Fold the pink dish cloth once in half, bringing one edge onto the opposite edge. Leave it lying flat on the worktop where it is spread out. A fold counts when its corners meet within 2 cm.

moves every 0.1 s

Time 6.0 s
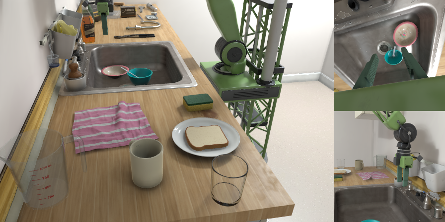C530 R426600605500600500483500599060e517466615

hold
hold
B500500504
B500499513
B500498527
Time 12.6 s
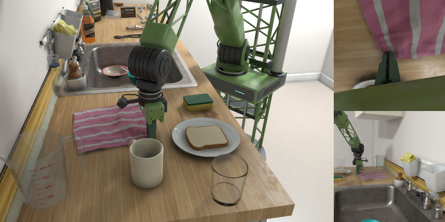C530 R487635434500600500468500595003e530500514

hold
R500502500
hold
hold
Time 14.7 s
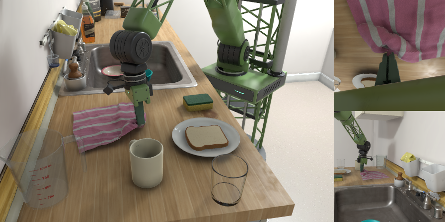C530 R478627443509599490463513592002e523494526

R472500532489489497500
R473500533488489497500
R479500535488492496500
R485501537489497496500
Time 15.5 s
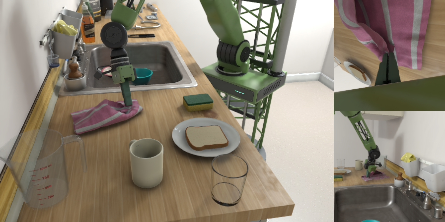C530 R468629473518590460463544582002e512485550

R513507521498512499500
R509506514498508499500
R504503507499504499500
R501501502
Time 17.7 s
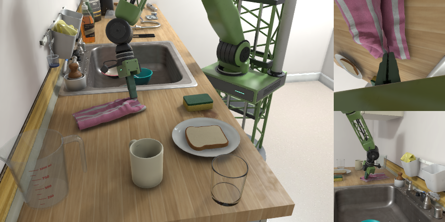C530 R470628485520591463457542580002e513482557

R499473493510494506500
R498469491511496507500
R497470490510498506500
R497476492508499505500
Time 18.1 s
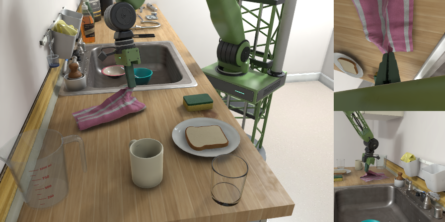C530 R469616482514596477450527583002e522478556

R497484494506500504500
R498491496
hold
hold
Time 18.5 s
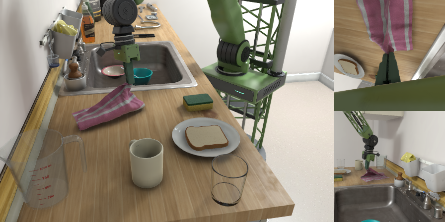C530 R468612480511598482450521584002e524477556

hold
R499500506499500499500
R498501513497500498500
R497503521494499496500
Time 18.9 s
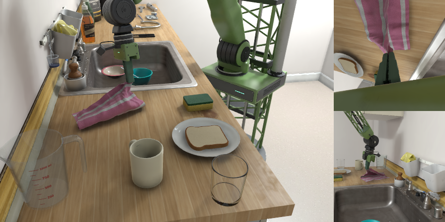C530 R468612484513597479450525583002e524476558

R497507525492499495500
R496512527492500495500
R497515524492500495500
R498515518494500496500
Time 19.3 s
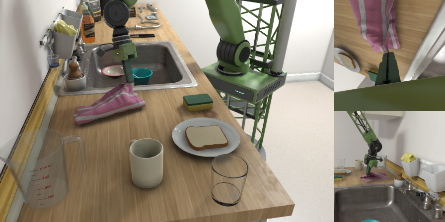C530 R467616493519593469452537580002e519476565

R499511512496500497500
R500506506
hold
hold
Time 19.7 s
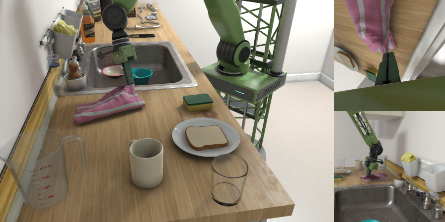C530 R467620496521591465453541578002e516477566

hold
R500502495
R499504489
R498506484
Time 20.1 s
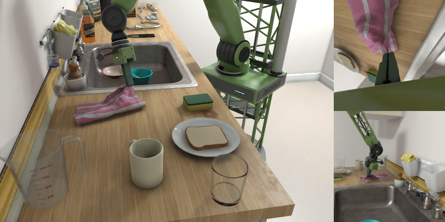C530 R466621493521591466453540578002e515478564

R498506483
R499506484
R499505487
R499502493
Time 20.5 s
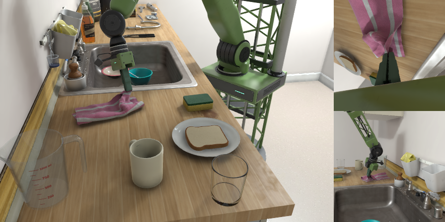C530 R466623487521591466453540578002e513480560

hold
R500500500
hold
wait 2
R501501504499499500500
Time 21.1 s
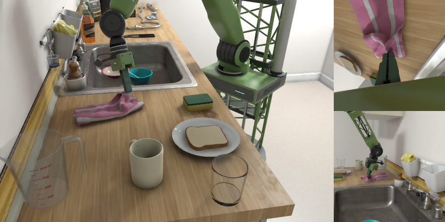C530 R466623487521591466453540578002e513481559

R501503509498499499500
R502506513497500498500
R502509515497500498500
R503512512497500498500
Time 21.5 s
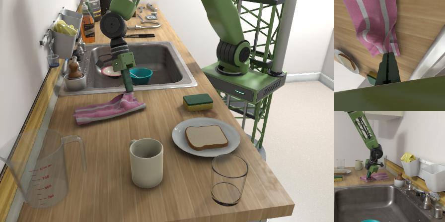C530 R467626492523590462453544577002e511481562

R503514507
R502514502499500499500
R501511500
R500506499
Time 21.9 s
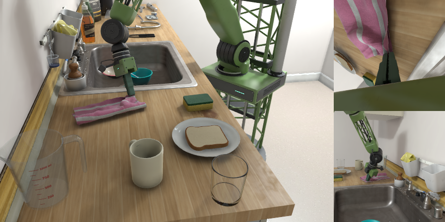C530 R467631494525589460454546576002e508483561

hold
hold
R500500500
hold
hold
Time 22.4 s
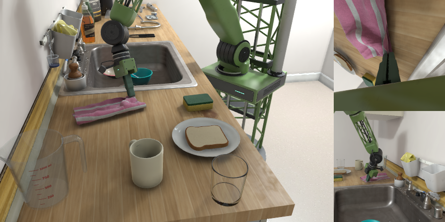C530 R468632494524589461454546576002e508483560

R502500500
R503500499500500500510
R502499500503500502500
R500498501507500504512
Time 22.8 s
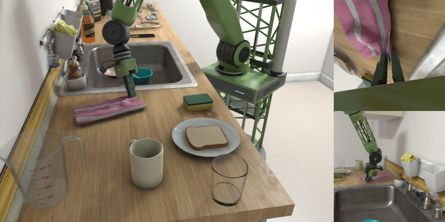C530 R468631494523590463453543577014e509483560

R499499503511500507500
R498502504513500509500
R497502505512500508500
R497502505510500506500
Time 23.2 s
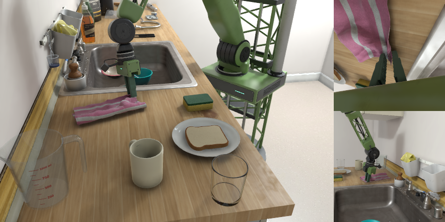C530 R468632495514597478450526582016e514481557

R496502507511500506500
R495502508513500508503
R491496510512500508500
R488488510510501507508
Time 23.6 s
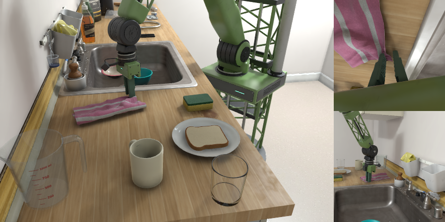C530 R464631499503600496448505585022e517481554

R484475505506501504500
R479467496503502502500
R469471487501505500500
R462482478500507500500
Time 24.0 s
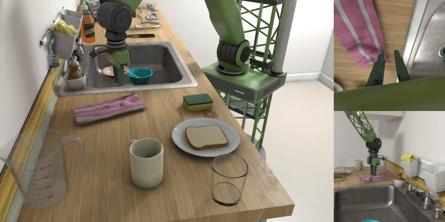C530 R453619496500600500453500588025e518479556

R457493473500507500500
R457496472500507500500
R456499471500507500500
R457500472500507500500
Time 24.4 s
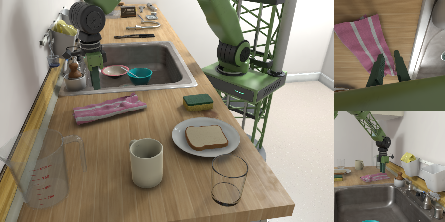C530 R437617486500600501461499592025e508488549

R462503475499505500500
R467507479
R476508484500501501500
R485507490
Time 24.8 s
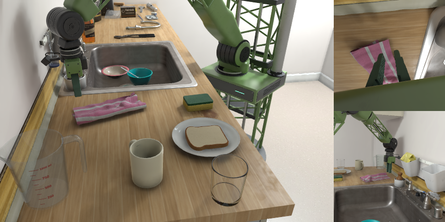C530 R423619477501600501466500594025e498498543

R493503495
hold
hold
hold
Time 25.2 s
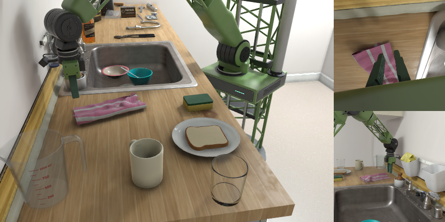C530 R421620476500600501466499594025e496500541

hold
R500506500
R500512500499501500500
R500520500
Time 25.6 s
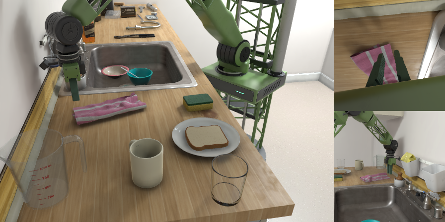C530 R421624476500600500467500594025e496500541

R500523501500502500500
R500522500
R500517500
R500512500
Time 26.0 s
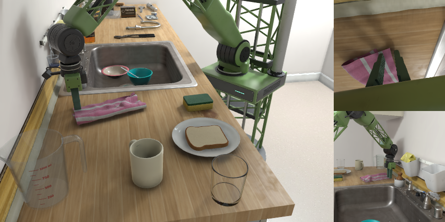C530 R421632476500600500468500595025e493504539

R500511500500500500495
R501507498
R502504496500500500488
R501504495
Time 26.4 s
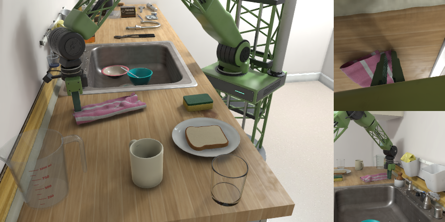C530 R421634475500600500468500595012e493505538

R501503495500500500495
R502504495
hold
R501503498
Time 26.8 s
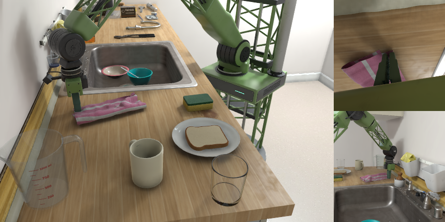C530 R422635474500600500468500595004e493505537

R500503499501500500495
hold
hold
hold
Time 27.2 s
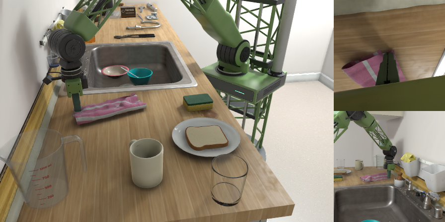C530 R422635473500600500468500595000e493506536

R500501500
R500497499
R501491498
R503486496498498500500
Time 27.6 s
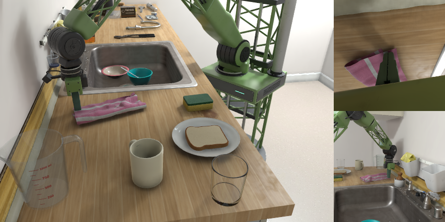C530 R422632473500600500468500595000e493505537

R504484494495496501500
R503487493492493501500
R504490492490491501500
R504493492489489502500
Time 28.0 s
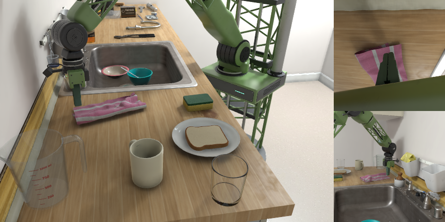C530 R424627469499599488457511590000e496501540

R505492491489489502500
R504493493491492501500
R503496494493494501500
hold
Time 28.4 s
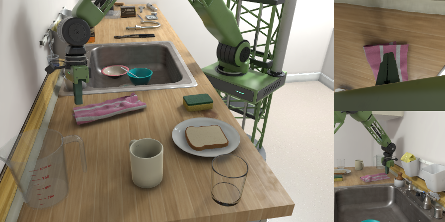C530 R425625466499597476447520582000e498497543

hold
hold
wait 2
R498502503499502498500
R496503507498505495500
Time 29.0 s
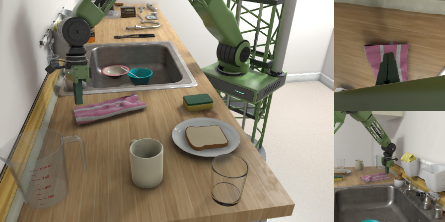C530 R425625467499597475448521583000e497497544

R493506511497508492500
R491507513497511490500
R492508512497511490500
R494508510497510491500
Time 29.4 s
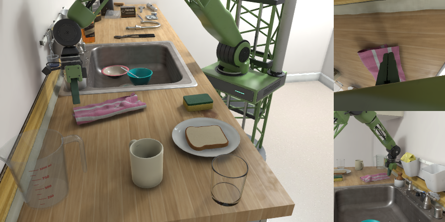C530 R422628472508595470464530588000e491500547

R496509506498506495500
R497512504499502498500
R499512501
R500511500
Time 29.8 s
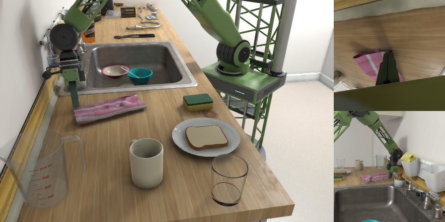C530 R420632474511594468470534589000e488502548

R501507496
R502502492
R502501489
R502501489
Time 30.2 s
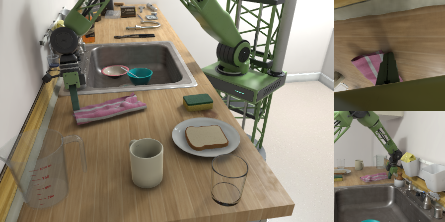C530 R421634471511594468470534589000e487504546

R502501490
R501501491
R501501494
hold
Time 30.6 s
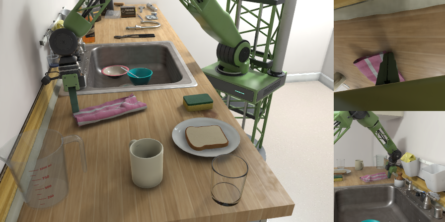C530 R422634468511594468470534589000e488505544

hold
hold
R499494501501499501500
R500487503503498502510
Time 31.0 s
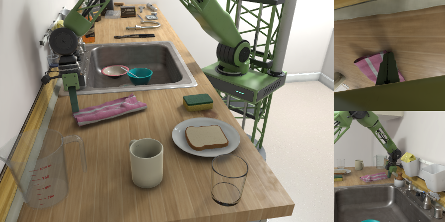C530 R421632468510595469469533589000e488504544

R504480507506497503507
R509477513507495503512
R517473521509493504500
R523470529511493505517
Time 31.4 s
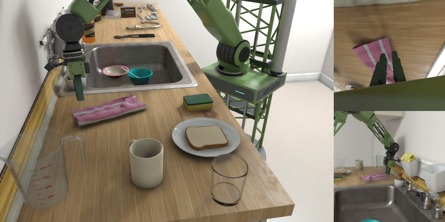C530 R427622475507598481460520589018e495497547

R529471533510493505500
R532476537509494504506
R535481538507495503500
R538485539506497502505
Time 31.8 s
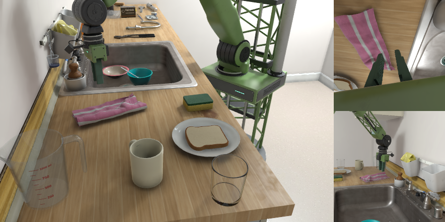C530 R441612490502600493452508587031e510484555

R538488540505498501500
R538489539504497501504
R536490536503497501500
R532491531503498501500
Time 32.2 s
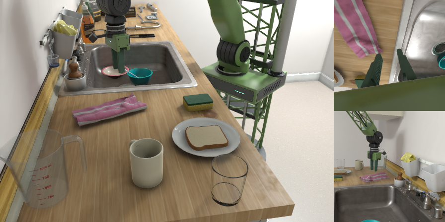C530 R457608506500600498449502586038e524474565

R523493523503499500500
R515496515502499500500
R508499507
R503499502501500500503
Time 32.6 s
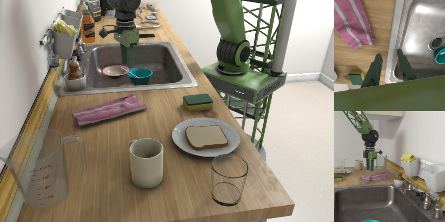C530 R463606511500600500448500585038e530469570

hold
hold
hold
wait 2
R500503498498500499497
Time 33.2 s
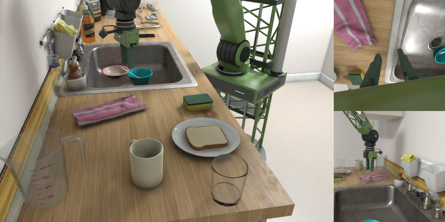C530 R463606511500600500448500585041e530470570

R501506496495500497490
R502511494492500495500
R503514491490500493492
R503518489488500492500
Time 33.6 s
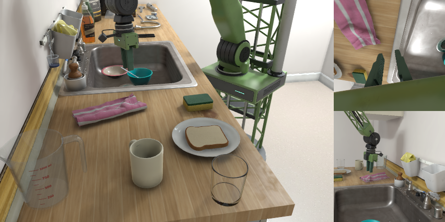C530 R464610509507599490448512585024e526471570

R504519488486500491490
R504518487485500491500
R504518487485500491492
R504519487485500491500
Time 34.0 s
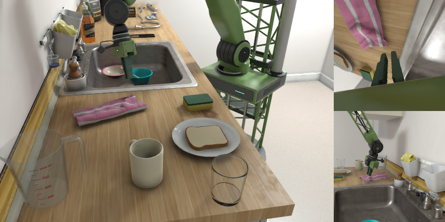C530 R465618503519593470451536580007e517475569

R503517488486500491493
R502513490487500492500
R501509493489500494500
R502509495494500497500
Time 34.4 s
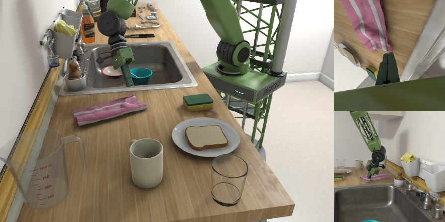C530 R466624499528584454456554572000e507480568

R502512496
R502514497500500499500
R501515498
R501514498
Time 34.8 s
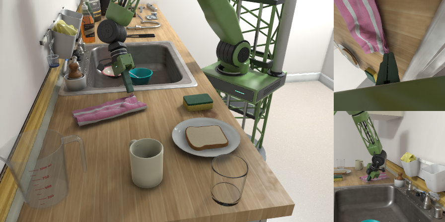C530 R467630497530582452457557570000e503484565

R501511498
R501507497
R503502496
R504501494
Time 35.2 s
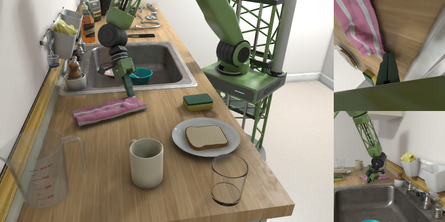C530 R467633496530582452457557570000e502485563

R504500494
R502495496501500501500
R500489500502500502500
R498482505504500503500
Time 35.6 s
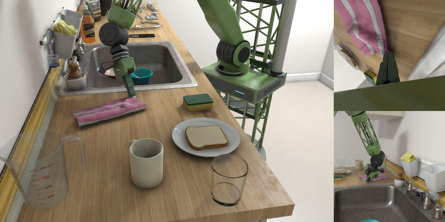C530 R468631495529583453456555571000e505484563

R497479508505500503513
R496477512508500505500
R494477516511500506524
R493473519512500508500
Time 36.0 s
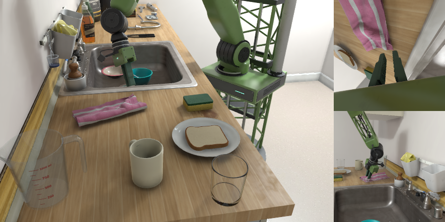C530 R467623499524589461454546576018e514477568

R492470522513500509512
R494471521513500508500
R494475518511500507507
R495483513508500505500
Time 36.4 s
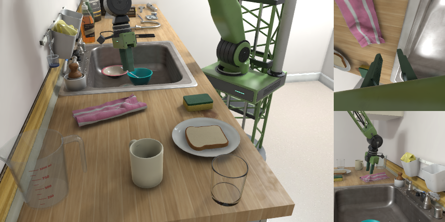C530 R464609508512597479449524583040e525470573

R497488509506500503500
hold
R500498501
hold
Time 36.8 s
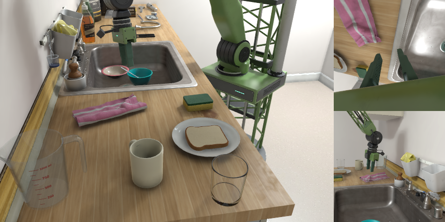C530 R463606511510598485449518584040e527469574

hold
hold
hold
hold
